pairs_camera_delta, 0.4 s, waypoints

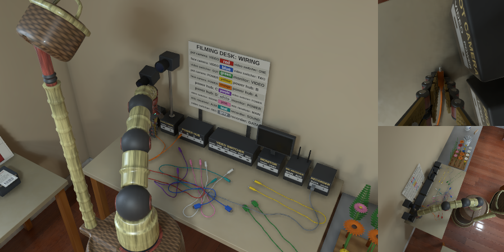R -202 39 2174, 1 78 63, 71 -45 54, 11. Base. Camera 2271, -1 -78 -63

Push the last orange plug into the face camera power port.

position x=-3 y=-13 z=-57 rotation rx=+0.2 ry=+11.3 rz=+9.5 grip=-11 | base forward=+0 left=+0 turn_left=+0.0
